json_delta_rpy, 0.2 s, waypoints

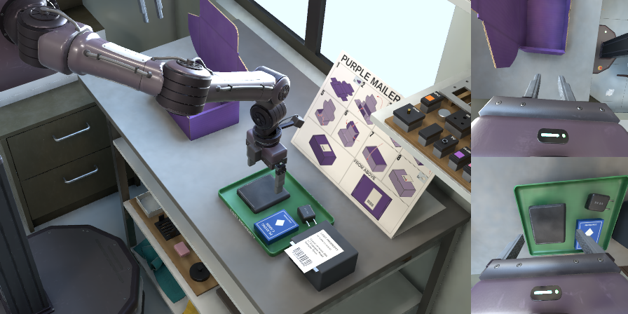R 499 -409 86, 0 0 -100, 2 -100 0, 107. L 511 206 220, -2 -30 -95, -100 4 0, 35. Base. Camera -205 -1352 1282, 39 60 -69, 84 -54 1

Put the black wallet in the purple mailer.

{"right": {"position": {"x": -0.3, "y": 0.2, "z": -2.6}}, "left": {"position": {"x": -0.2, "y": -0.8, "z": 0.4}}, "base": {"forward": -0.1, "left": -0.1, "turn_left": 0.0}}
